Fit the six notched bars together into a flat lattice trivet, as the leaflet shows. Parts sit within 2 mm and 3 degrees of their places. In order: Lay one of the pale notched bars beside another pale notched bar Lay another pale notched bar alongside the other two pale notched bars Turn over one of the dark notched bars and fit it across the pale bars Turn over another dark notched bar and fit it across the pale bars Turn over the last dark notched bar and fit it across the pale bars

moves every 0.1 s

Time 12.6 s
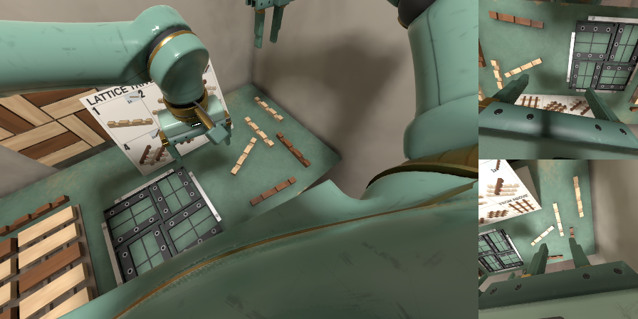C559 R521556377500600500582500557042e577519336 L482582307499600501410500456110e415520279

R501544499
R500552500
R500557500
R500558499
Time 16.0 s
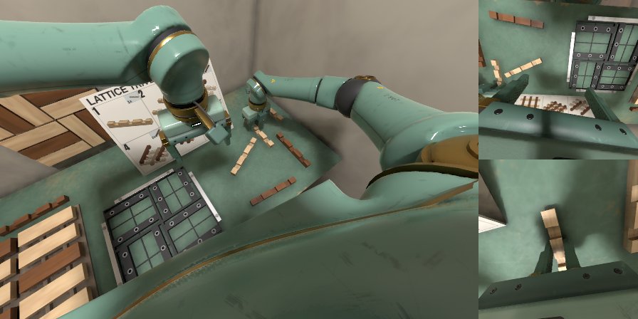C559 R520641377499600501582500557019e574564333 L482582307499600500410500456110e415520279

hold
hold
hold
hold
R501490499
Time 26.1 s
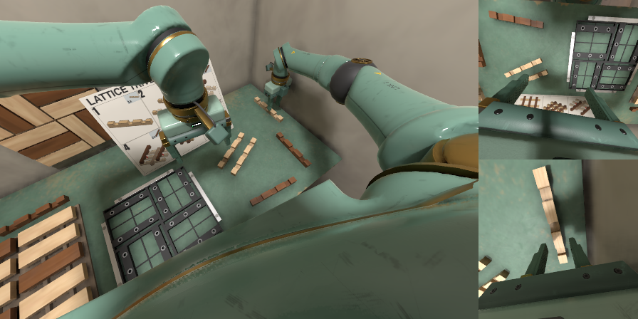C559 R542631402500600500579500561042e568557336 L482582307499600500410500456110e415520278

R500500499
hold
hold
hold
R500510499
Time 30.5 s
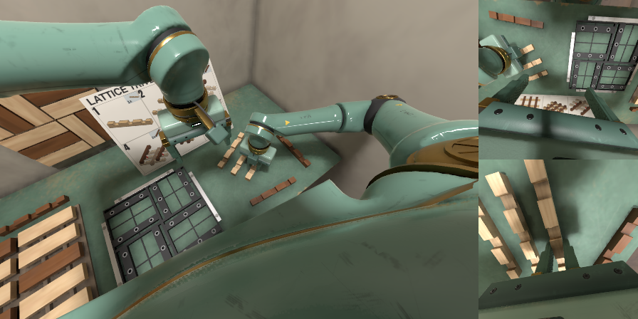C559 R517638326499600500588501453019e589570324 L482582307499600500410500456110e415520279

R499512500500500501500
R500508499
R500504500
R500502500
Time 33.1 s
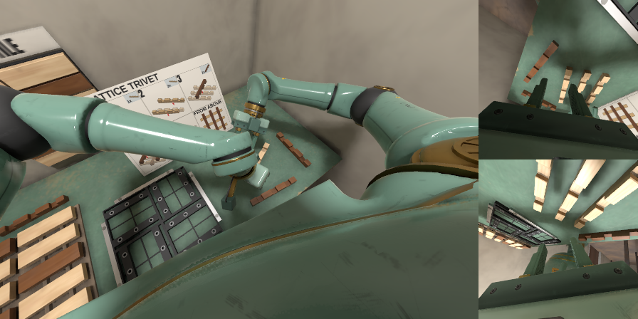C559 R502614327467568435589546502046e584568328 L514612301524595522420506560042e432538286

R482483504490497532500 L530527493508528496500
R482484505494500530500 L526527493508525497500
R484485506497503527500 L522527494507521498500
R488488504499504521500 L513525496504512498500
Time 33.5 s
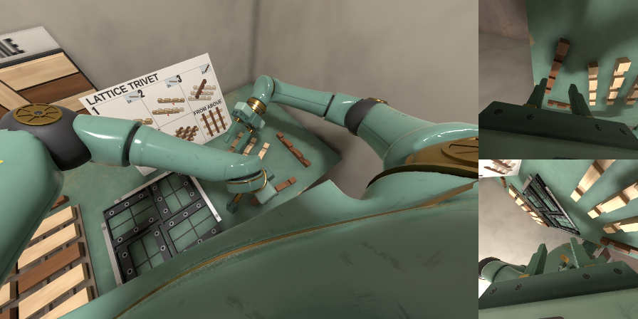C559 R495607330443541428561579497046e583574325 L525624299535591521448501585042e439545286

R492492503500504514500 L504521499501504499500e503518497
R496496502500502507500 L500512500
hold
R500500499
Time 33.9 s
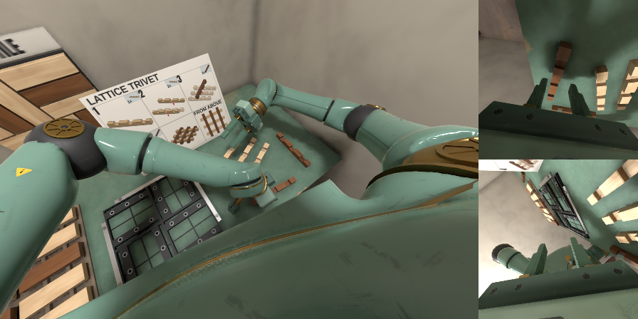C559 R493605331436533430549587496046e583576323 L527630298537591520451500587042e440551286

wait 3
R500500499
hold
R500500499
hold
hold
L502506498501501500500
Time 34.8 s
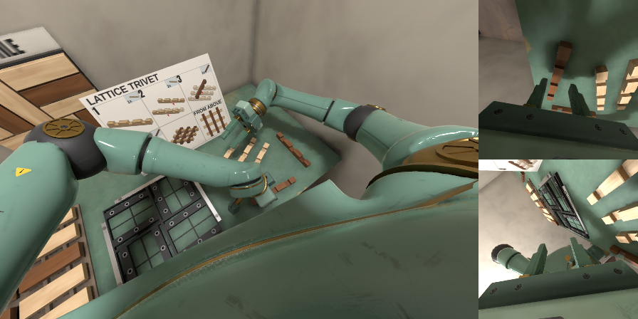C559 R493606330436533430549587496046e583576323 L526630299537591520451500587042e440551286

L504513497501501501500
L503517497
L501518499
L499515500
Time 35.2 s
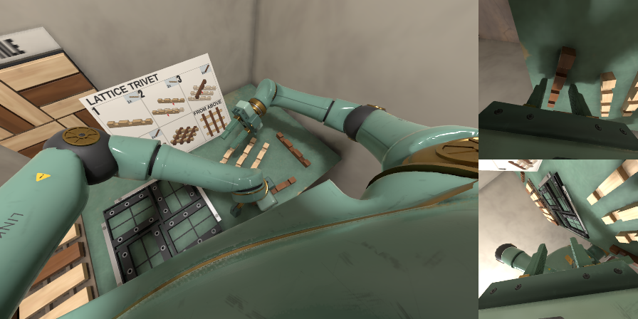C559 R493606330436533430549587496046e583576323 L528637298536591521452499588042e443555285

L499511499
L500505499
hold
L500500499
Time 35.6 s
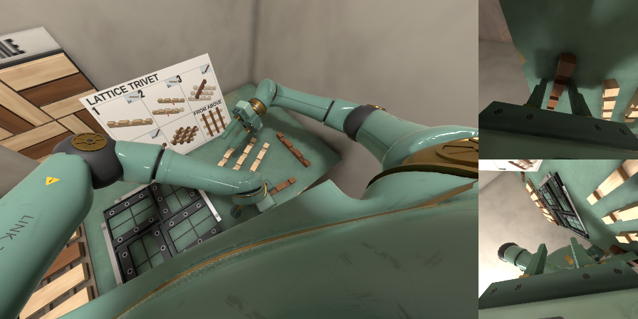C559 R493606331436533430549587496046e583576323 L527640298536591521452499588042e443557284

L500500500500500500460
L500500500500500500460
L500500500500500500470
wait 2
L500499499
hold
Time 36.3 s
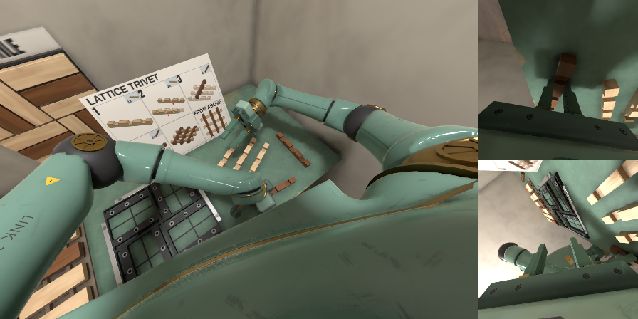C559 R493606331436533430549587496046e583576323 L527640298536591521452499588019e443557284

hold
hold
L500491500
L499481500500500499500
L496469501499498497500
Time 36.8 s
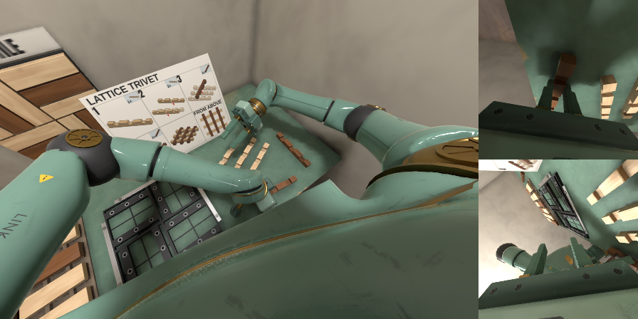C559 R493606330436533430549587496046e583576323 L527636298537591521452499588019e442554285

L492460501498495493500e473485500
L484459503495489486500
L476464505493485479500
L472467506493483476500
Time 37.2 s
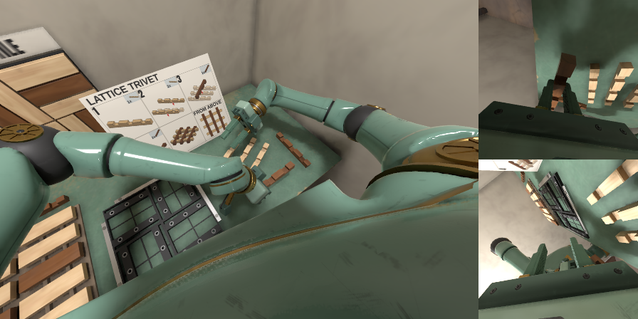C559 R493606331436533430549587496046e583576323 L521620299550584521441515579019e424552282

L471468506492482475500
L471470506492482474500
L470473507492482474500
L468476508492482474500
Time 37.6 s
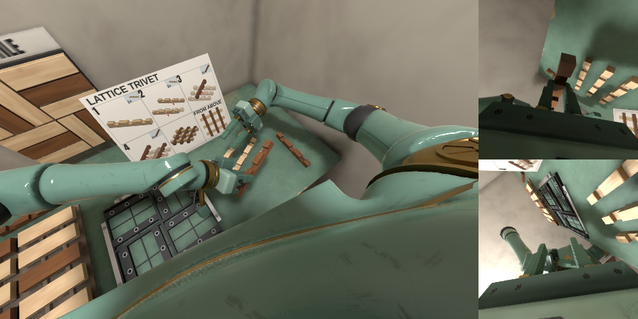C559 R493606331436533430549587496046e583576323 L508607302572563529434547559019e400561265

L467480508492482474500
L467483508492481474500
R499500499500501501500e500504497 L466484508492481474500
R494497500501503505500e501508494 L465488508492481473500
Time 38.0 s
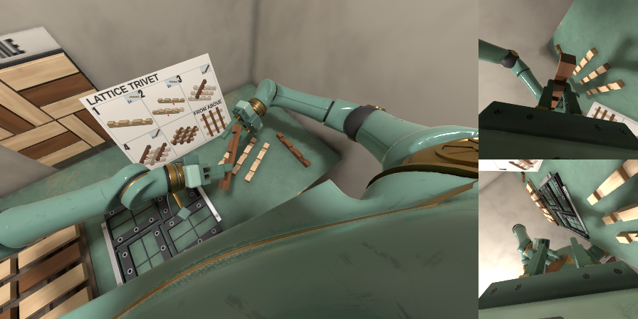C559 R492606330436532431549587495046e583577323 L494598305581539544445576534019e388570243

R486494500503506510500 L465492508492481473500
R476490500505511518500 L464497509492480474500
R468485501506515525500 L463500509492480474500
R464483501507516527500 L464503508493481475500
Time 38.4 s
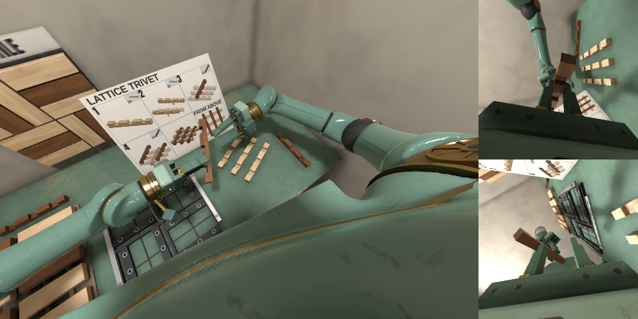C559 R483602331420518443525597496046e583584317 L479596309576514563473596511019e386579223

R464484500506516525500 L467503507494483477500
R468490496504511517500 L473503505495487482500
R475495492502505507500 L482503503496491488500
R485498494500502502500 L491502502498495493500
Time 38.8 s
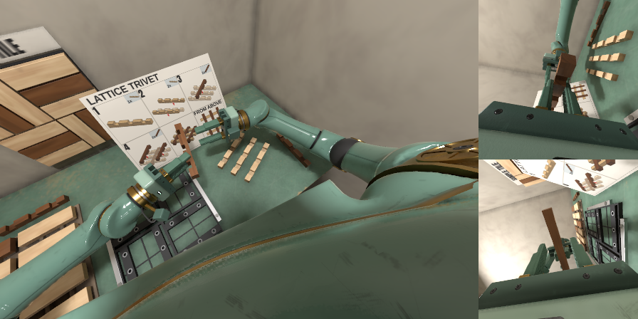C559 R469597329410500456500600500046e578594310 L468597311565501576498600501019e388585212

hold
hold
L500500500
R499500499
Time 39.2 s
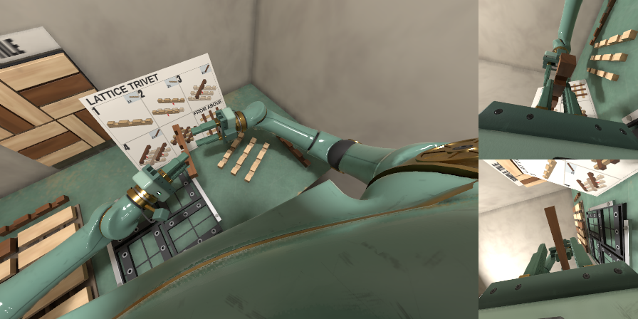C559 R468597329410500457500600500046e577594310 L467597312564499577500600501019e389585212

R492499497501500500500
R484498495502501500500
R481499493
R482499491
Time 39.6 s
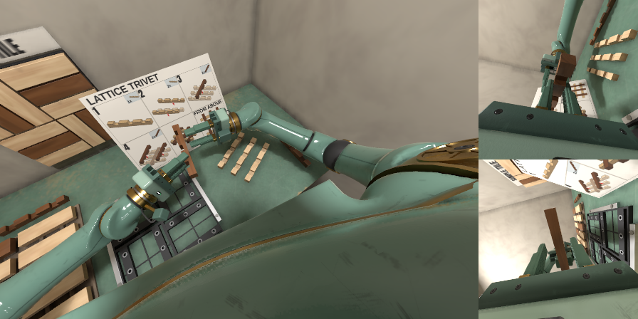C559 R463597327409501458500600502046e573595310 L467597312564499577500600501019e389585212

R487499493
R491500495
R495500497
hold
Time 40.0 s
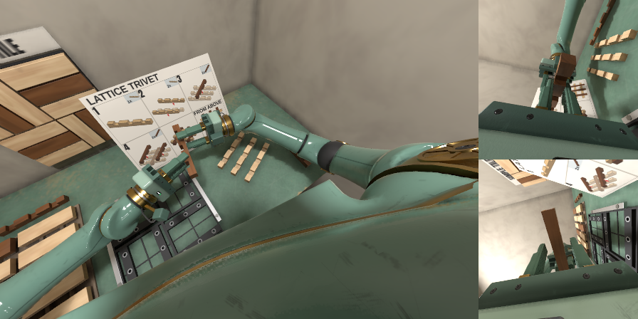C559 R458597325409501458500600502046e570596310 L467597312564499577500600501019e389585212

hold
R501499500500500500460
R501500500500500500460
R500500500500500500460
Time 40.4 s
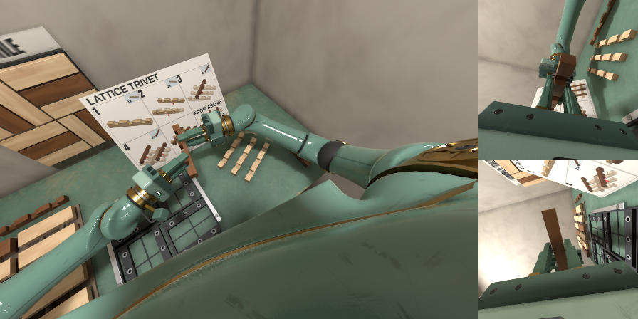C559 R458597325409501458500600501019e570596310 L467597312564499577500600501019e389585212

hold
hold
hold
L501500499500500500527
hold
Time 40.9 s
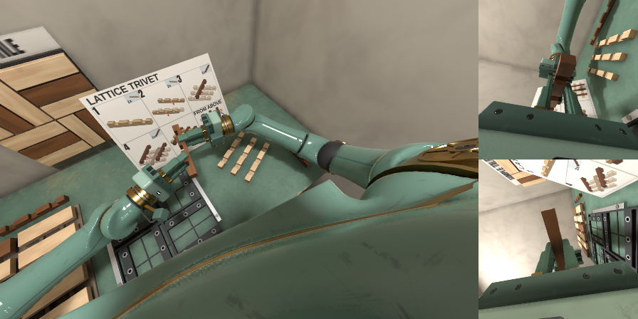C559 R458597325409501458500600502019e570596310 L467597312563499577500600500037e389586212

L500499500
hold
hold
hold
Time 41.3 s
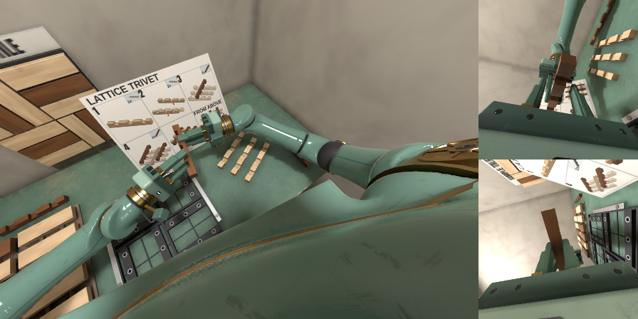C559 R458597325409501458500600502019e570596310 L467597312564499577500600500046e389585212

R508499503 L494500497
R516501507501500499500 L486500493
R523506509506497494500 L478499490
R526512508512494487500 L474499488
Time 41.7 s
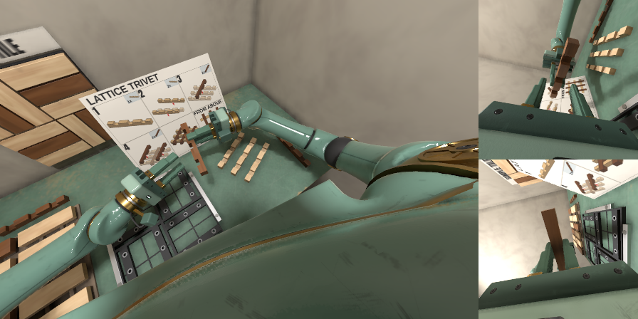C559 R465599328411509456506599508019e574593312 L460597308563499577500600500046e384579211

R526518508517492481500 L476499488
R525522508520490478500 L482499491
R525522508522489476500 L491500495
R526522509522489476500 L497500499
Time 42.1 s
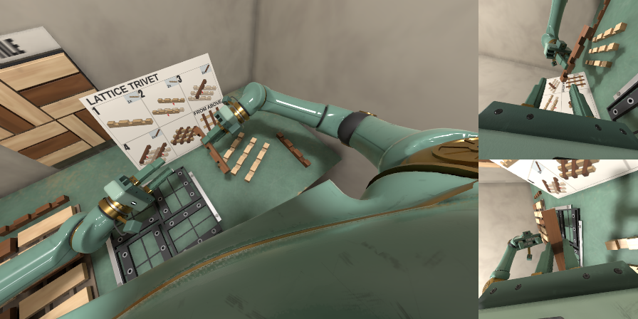C559 R476608331427550453534586540019e580580322 L453597305564499577500600500046e379571208

R527522510522490476500
R527521511522490475500
R527520511522490475500
R527519512522489476500 L500500499
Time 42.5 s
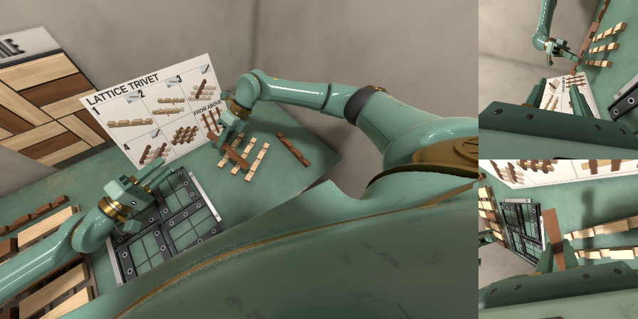C559 R488617336458585468551552569019e580568329 L453597305564499577500600501046e379570208

R528518512522489476500
R527517512522490476500
R525518511521491477500
R521519510518492480500
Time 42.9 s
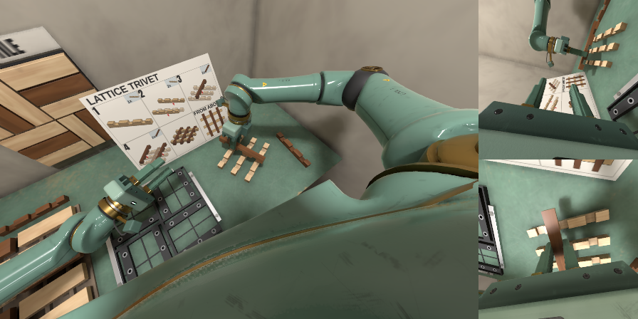C559 R499626342493600494550509586019e575560334 L453597305564499577500600501046e379570208

R513520506511494488500
R504519501
R501513498
R500504498500500500500
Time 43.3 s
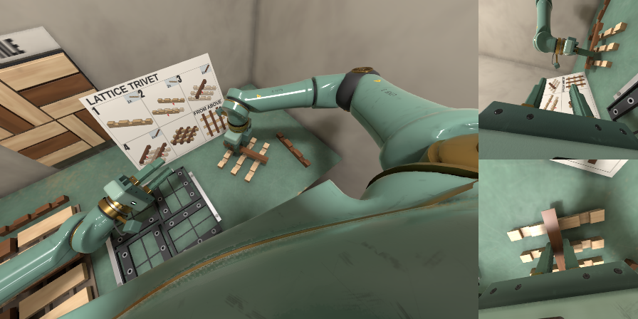C559 R501632343500600500547500588019e572560335 L453597305564499577500600500046e379571208

R499500499
hold
hold
R499501499
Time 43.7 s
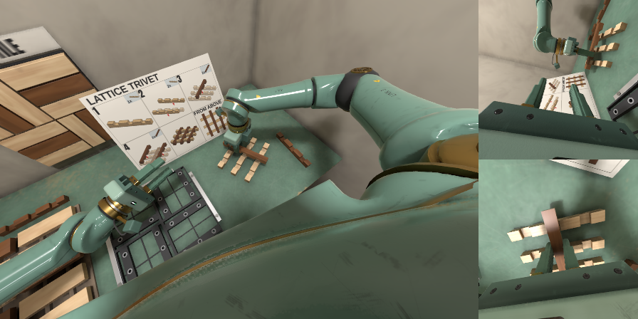C559 R501632343500600500547500588019e571561335 L453597305564499577500600500046e379570208

R499504499500500501500
R499507499
R500508500
R501507500
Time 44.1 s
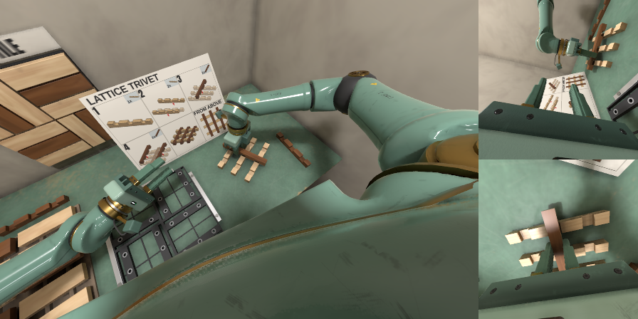C559 R501635343499600500547500588019e571562334 L453597305564499577500600500046e379570208

R501505500501500500500
hold
R500500499
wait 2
R500500500
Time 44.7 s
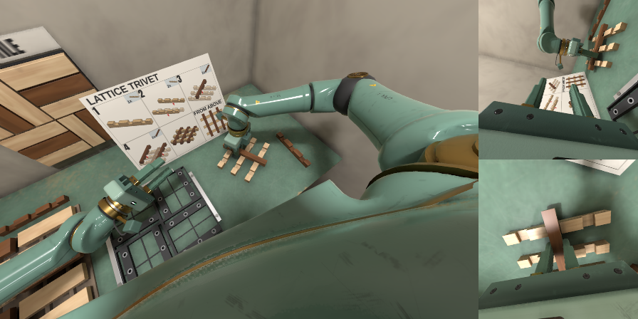C559 R501636343499600501547500588019e571563334 L453597305564499577500600500046e379570208

R500502500
R500504500
R500505500
R500505500
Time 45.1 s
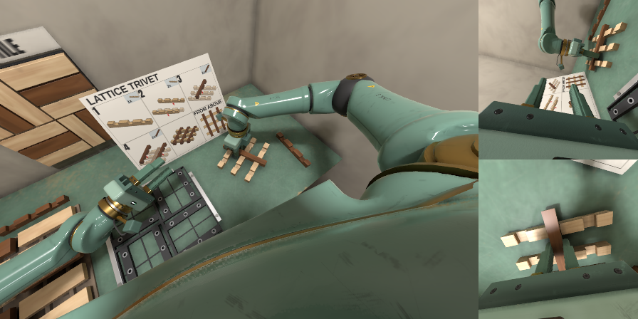C559 R501638343499600501547500588019e571564334 L453597305564499577500600500046e379570208

R500505499
R500505499
R500505500
R500503500
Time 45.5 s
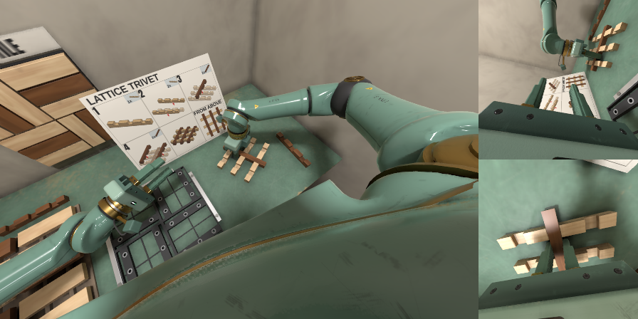C559 R501640343499600501547500588019e570565333 L453597305564499577500600501046e379571208

hold
hold
R500500500500500500500
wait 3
R500500500500500500514
R500500500500500500513
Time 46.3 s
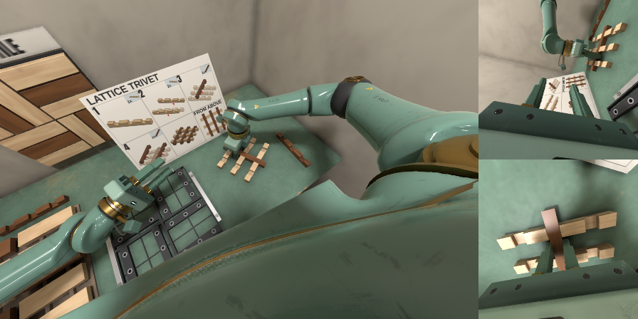C559 R501640343499600501547499588031e570565333 L453597305564499577500600500046e379571208

hold
hold
hold
hold
R500491500 L500500499495499497500
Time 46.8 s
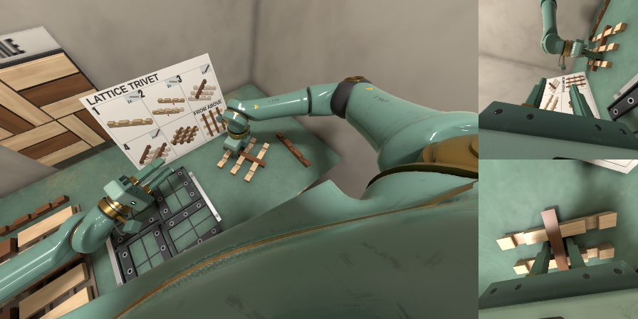C559 R501640343499600501547499588032e570565333 L453597305563500577501600500046e379570208

R501482500 L499501498490498494500
R507473503499502499500 L498501496483496490500
R515469507497505497510 L498502495478494487500
R523477511495507495500 L500502495478495487500
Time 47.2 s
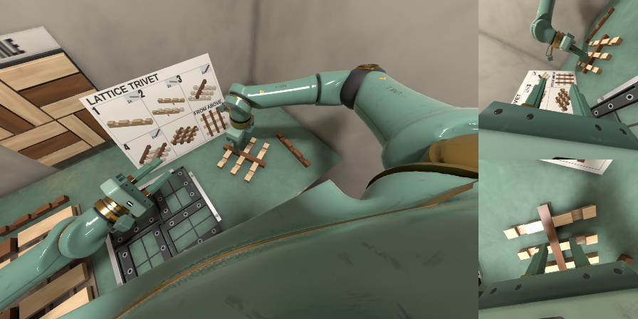C559 R505628345501600499551500586042e574559335 L452598304559511580518595473046e380572203

R530489514494509494500 L500502494480496488500
R533495516493510493500 L498502494481496489500
R539496519492512491500 L496503494478494488500
R546496522491514490500 L497503494474493485500
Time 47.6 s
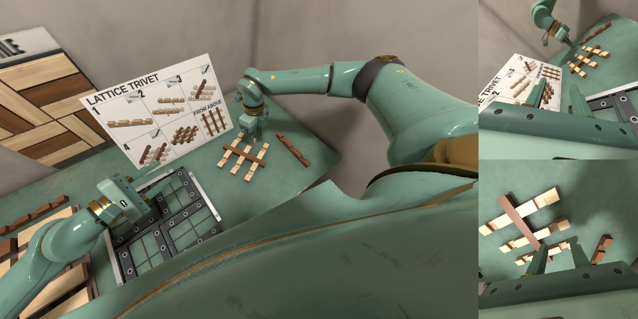C559 R521626353512598486565503576042e579554335 L452599301557526578537576447046e389583193

R551495524491516489500 L498503492471493482500
R551495524490516489500 L499502492471494481500
R548497523491515490500 L498502492473494481500
R543501520492513490500 L499501492475495482500
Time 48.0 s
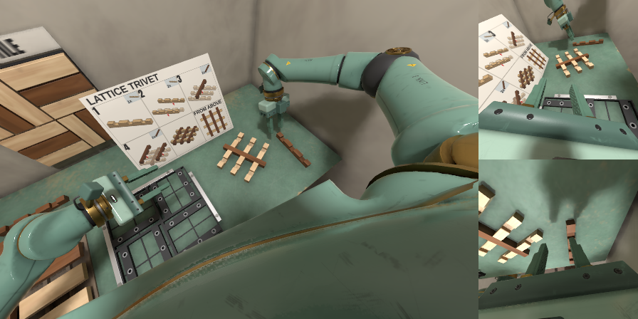C559 R542625363520593469581502558042e582551334 L451600298560541569560535428046e390584193

R528508513495508493500 L500500493481497485500
R510516505498503497500 L500500495487498490500
R502514500 L500500497493499495500
hold
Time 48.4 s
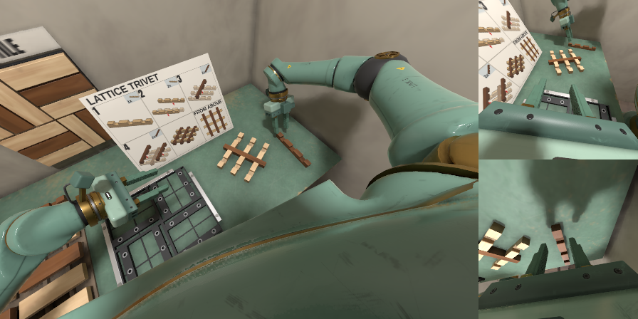C559 R547630365523590464584500554042e580553335 L451600296564544564565514425046e390584194

L500499500500500500500
R500500500
R500501500
R500509500 L500500499
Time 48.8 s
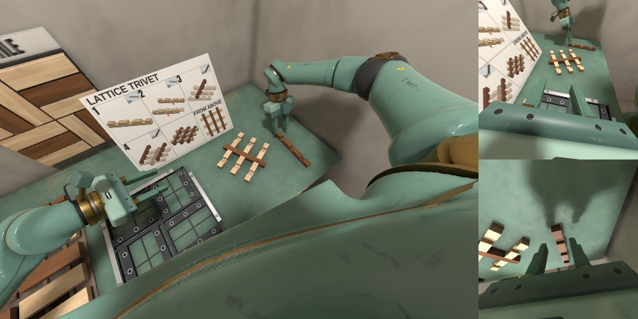C559 R547631365523591464584500554042e580553335 L451600296563544564565515425046e389584194

R501519500501499501500
R501522499
R501519499501500501500
R500511500
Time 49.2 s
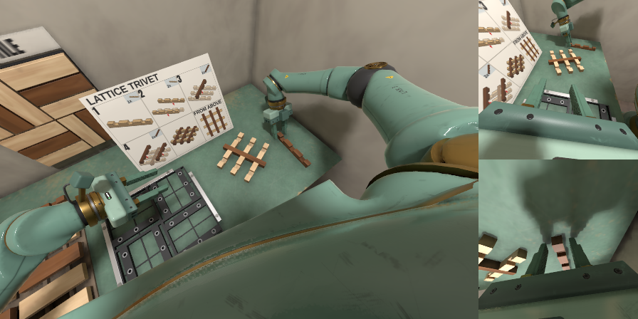C559 R547639365522591465584500554042e578558334 L451600296563544564565515425046e389584194

R500504500501500500500
hold
R500500500500500500460
R500499500500500500460
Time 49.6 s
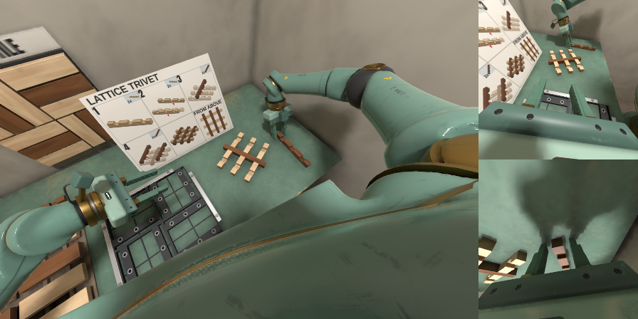C559 R547640365522591466584500555027e577558334 L451600296563544564565515425046e389584194

R500499499500500500460
R500499500500500500491
R500500500500500500490
R500500500500500500490
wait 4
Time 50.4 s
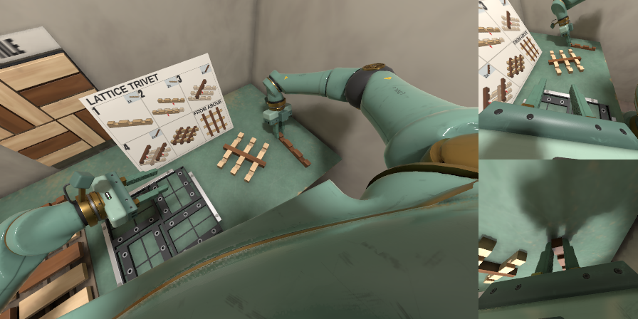C559 R547640365522591466584500555019e577558334 L451600296563544564565515425046e389584194

R500492499
R499482499
R495472496498500503500
R488466491496501506500
